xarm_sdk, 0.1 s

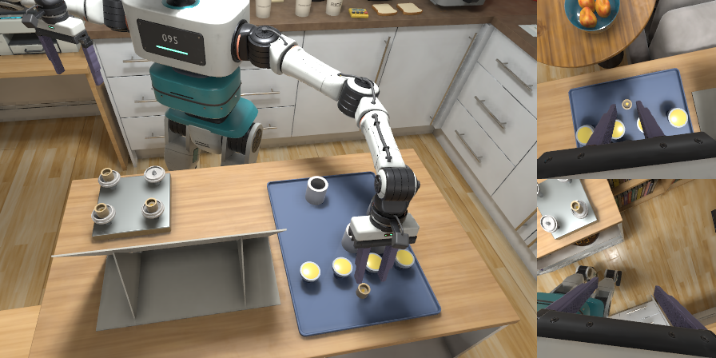R 259 -259 232, 0 0 -100, 0 -100 0, 128. L 489 680 92, 21 11 -97, 46 -89 0, 45. Base. Camera 928 560 837, -63 -20 -75, -35 93 5
right.set_servo_cartesian([259.3, -259.3, 232.1, -179.9, 0.0, 0.0])
right.set_gripper_position(850)
left.set_servo_cartesian([488.5, 679.5, 92.4, -180.0, -13.6, 27.7])
left.set_gripper_position(300)
base.move(0.0, 0.0, 0.0)

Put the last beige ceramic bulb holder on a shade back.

right.set_servo_cartesian([259.3, -259.2, 232.1, -179.9, 0.0, 0.0])
left.set_servo_cartesian([489.9, 679.9, 83.4, -179.9, -13.6, 27.7])
